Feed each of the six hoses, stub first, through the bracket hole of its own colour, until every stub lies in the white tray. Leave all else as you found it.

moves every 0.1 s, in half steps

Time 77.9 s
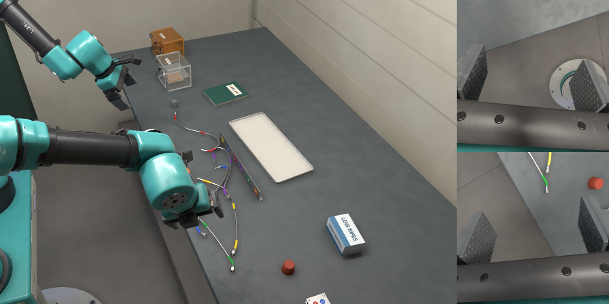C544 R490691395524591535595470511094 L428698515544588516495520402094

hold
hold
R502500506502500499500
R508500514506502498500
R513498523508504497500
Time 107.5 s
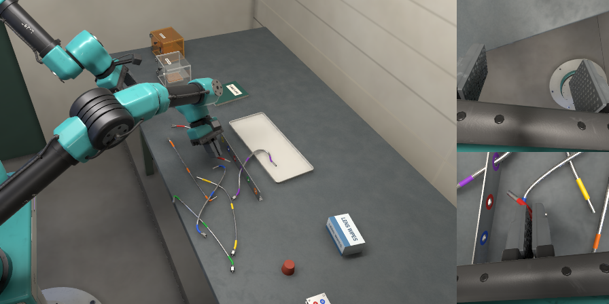C544 R498733486544579456430500429004 L428698515544588516495520402094

R500530500500502500500
hold
hold
hold
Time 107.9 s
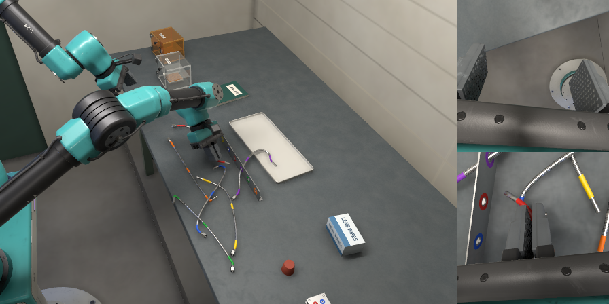C544 R498735486544579456429500429004 L428698515544588516495520402094

hold
R500502513489482486500
R501502524479468476500
R499500521484476482500
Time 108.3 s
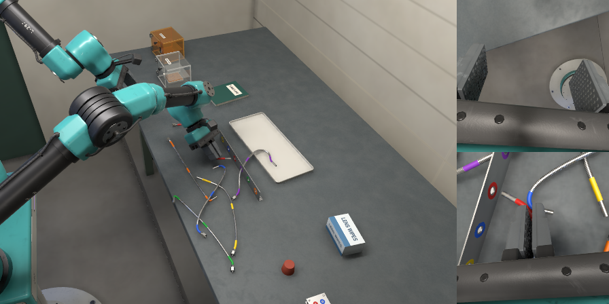C544 R498735489558569457440500420004 L428698515544588516495520402094

R500500507
hold
hold
hold
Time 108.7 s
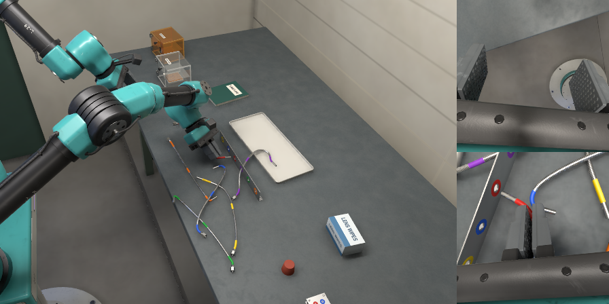C544 R498735490559568457441500419004 L428698515544588516495520402094

hold
hold
R501502494501490502500
R501504489504482505500
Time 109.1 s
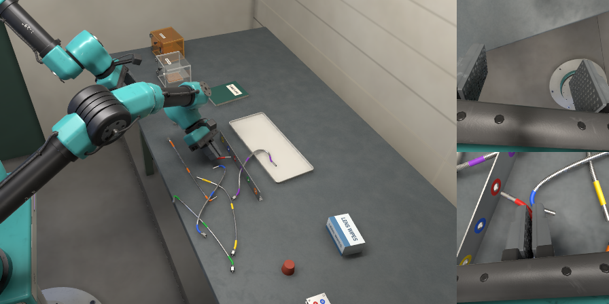C544 R498736489561569460445500416004 L428698515544588516495520402094

R503504485505480506500
R501506489504482505500
R501504492502488503500
R500502497
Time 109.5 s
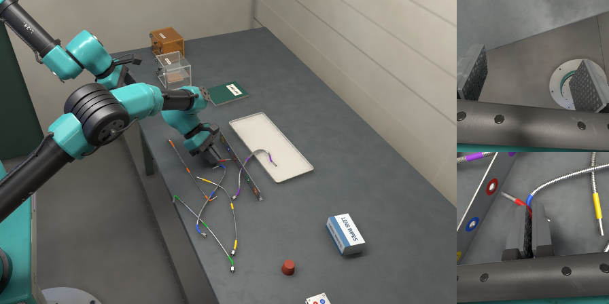C544 R499737487562572469455500411004 L428698515545588516495520402094

hold
hold
R508500504
R515500506
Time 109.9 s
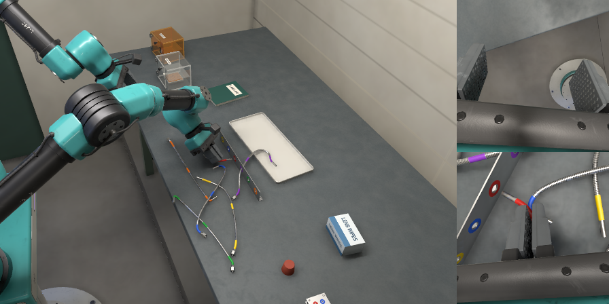C544 R500737487562572469455500411004 L428698515544588516495520402094

R518500507
R516500508500498500500
R516504505498488497500
R520502503497480492500
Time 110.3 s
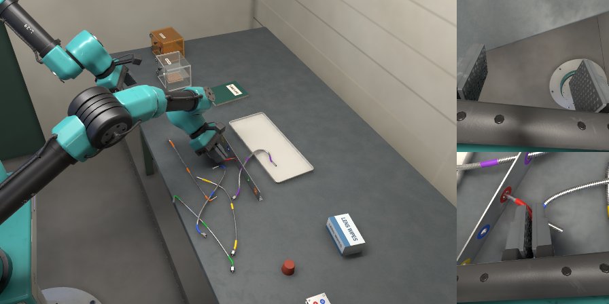C544 R504737488565571471460500408004 L428698515544588516495520402094

R521500504498484494500
R519500508502494496500
R516502511515504493500
R512500509529508488500
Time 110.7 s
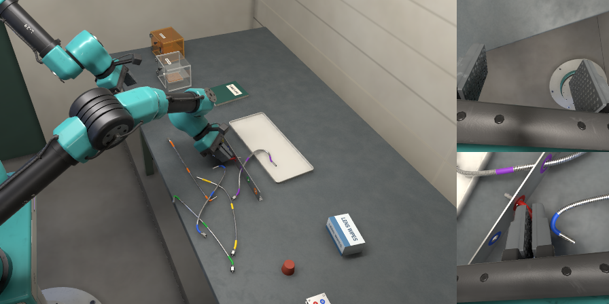C544 R507737490569569478462508408004 L428698515544588516495520402094

R511500501533492487500
R512500496534474489500
R511500494537470489500
R506500495537472489500
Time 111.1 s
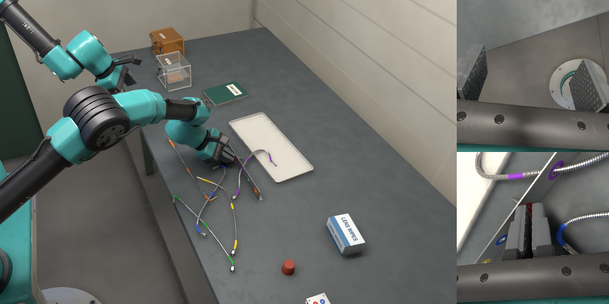C544 R510737490576565508479536409004 L428698515545588516495520402094

R502500496524482495500
R500500497
hold
hold
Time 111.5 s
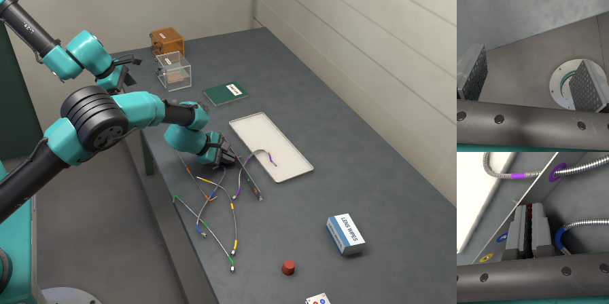C544 R510737490576563517485542411004 L428698515545588516495520402094

hold
R500500500500500500510
hold
hold
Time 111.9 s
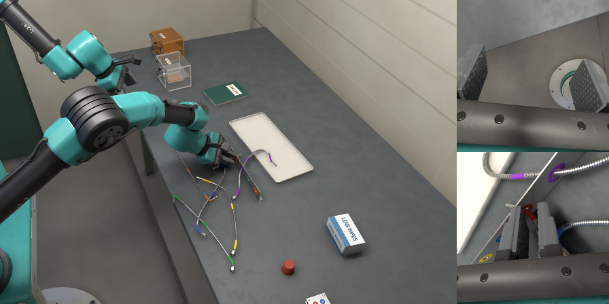C544 R510737489576563517485542411014 L428698515544588516495520402094

hold
hold
hold
R501470502500500500512
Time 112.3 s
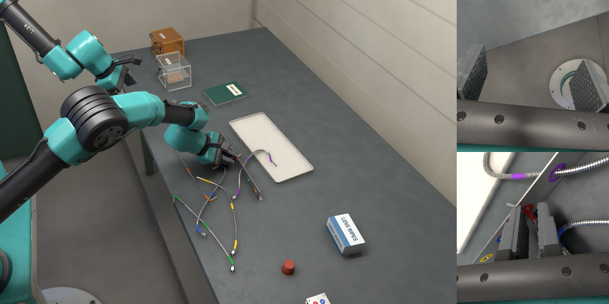C544 R510737489576563517485542411015 L428698515544588516495520402094

R501442502498498501500
R506448505488488507500
R512474509475478514500
R516484511469474516500
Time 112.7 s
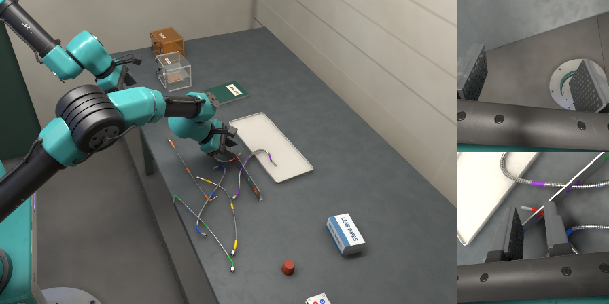C544 R511727491570570516492530405026 L428698515545588516495520402094

R515492513468470517500
R518498514469466519500
R517500515470462520500
R515504516470460520500
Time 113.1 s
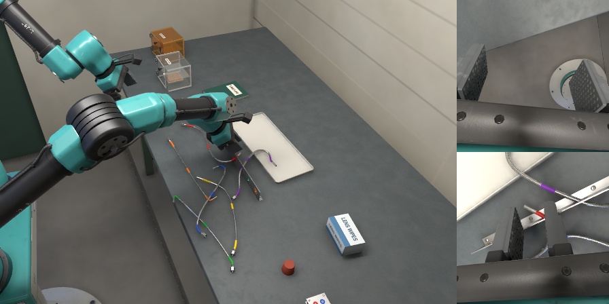C544 R515727494555582514514507401026 L428698515545588516495520402094

R517504515471458522500
R515506516471454525500
R514506515474452525500
R514508515475450524500
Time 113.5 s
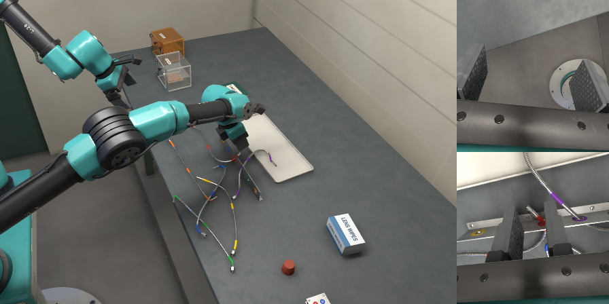C544 R518728497535593511547493412026 L428698515544588516495520402094

R514512515480450523500
R511520517484450525500
R507532510489462519500
R504544505495482506500
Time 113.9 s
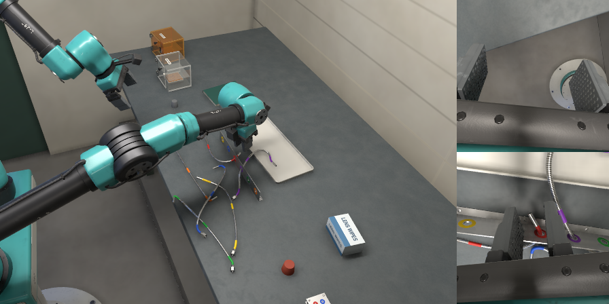C544 R520733500517598508573493432026 L428698515544588516495520402094

R503550500498494501500
R500552500
R500536500
hold
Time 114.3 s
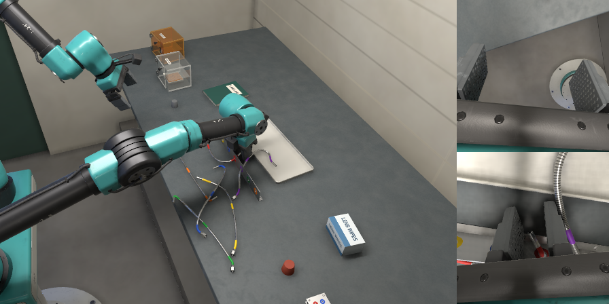C544 R520742500517598508574493433026 L428698515544588516495520402094

hold
R500500500500500500474
hold
hold
hold
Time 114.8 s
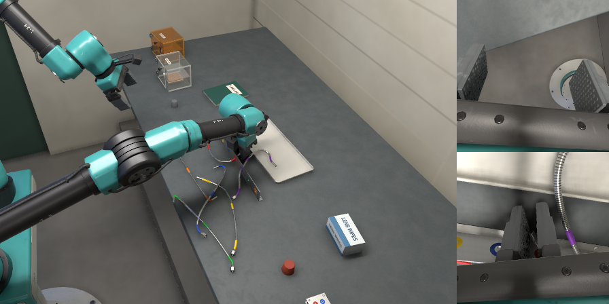C544 R520742500517598508574493433008 L428698515544588516495520402094

hold
hold
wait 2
R501492502502502499500
R507482502504504495500
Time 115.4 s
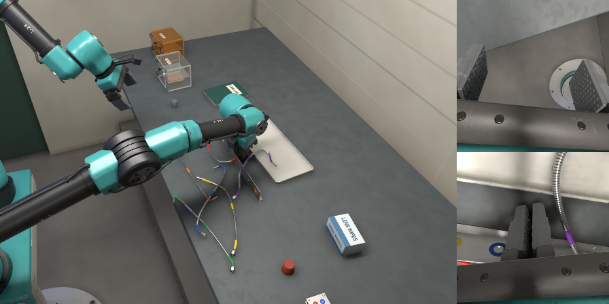C544 R520741500517598509574493433005 L428698515544588516495520402094

R513476507506506491500
R520472510509508486500
R535472513513512477500
R549474515517514472500
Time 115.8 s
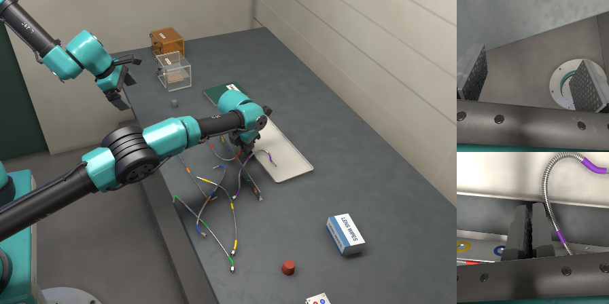C544 R525736502529595514568490428005 L428698515545588516495520402094

R559478518520516470500
R565482519523516467500
R569486521526516468500
R569484521527516467500
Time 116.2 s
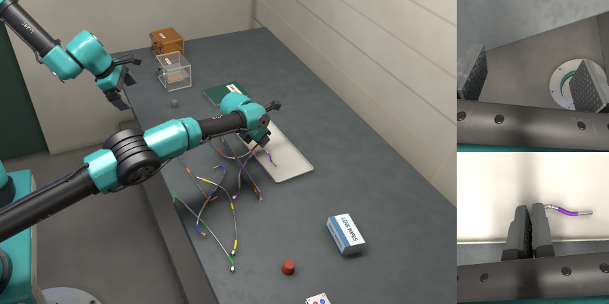C544 R539732506551583524557489418005 L428698515544588516495520402094

R569484521529516465500
R567488519529514465500
R567492519530512467500
R562498518530512470500
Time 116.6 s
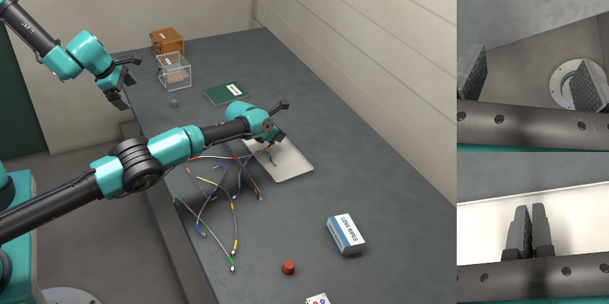C544 R553729511572561533546495411005 L428698515545588516495520402094

R544518512523508477500
R525532506513504485500
R511524501
hold
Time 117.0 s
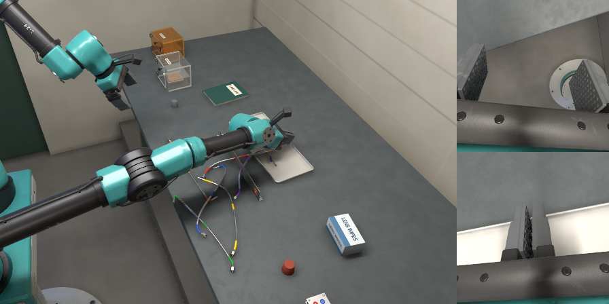C544 R559733513579548537542500409005 L428698515544588516495520402094

hold
hold
R500502500500500500521
hold
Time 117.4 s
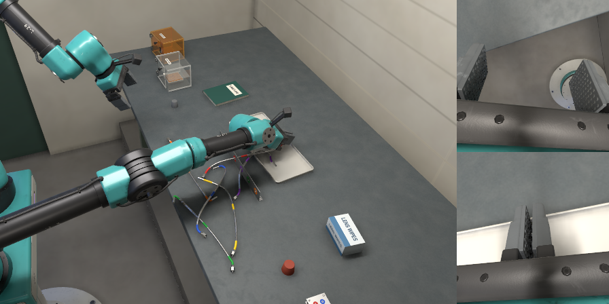C544 R559733513579548537542500409007 L428698515544588516495520402094

hold
hold
hold
hold
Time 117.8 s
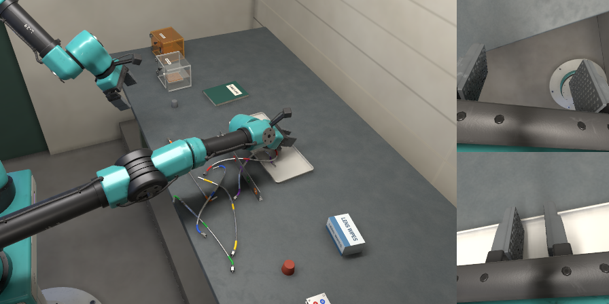C544 R559733513579548537542500409026 L428698515544588516495520402094

hold
hold
hold
hold
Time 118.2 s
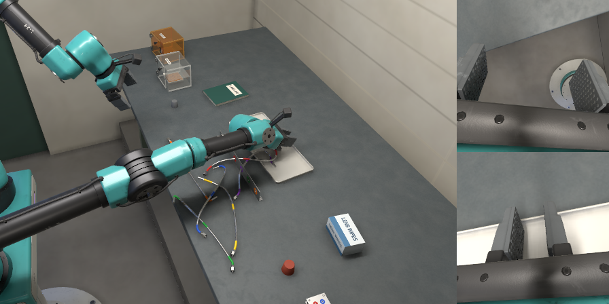C544 R559733513579548537542500409026 L428698515544588516495520402094

hold
hold
hold
R487456493498500501518
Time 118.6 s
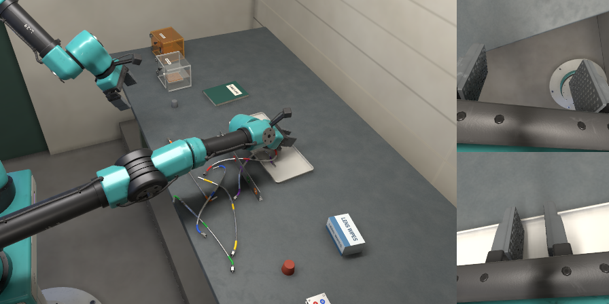C544 R559733513579548537542500409026 L428698515544588516495520402094

R469420483498498504500
R448426472493494510500
R430470461485490519500
R416486449481486522500
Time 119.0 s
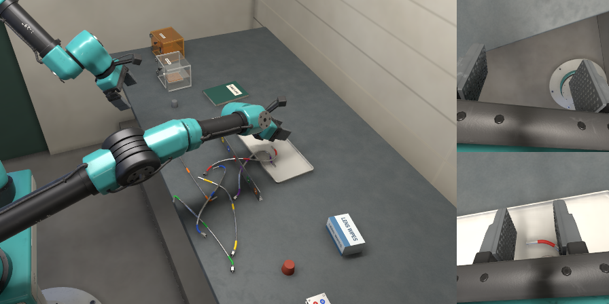C544 R549720507574556537545498411044 L428698515545588516495520402094

R412500444479482526500
R411504442481480527500
R408506442481480527500
R409506444481478527500
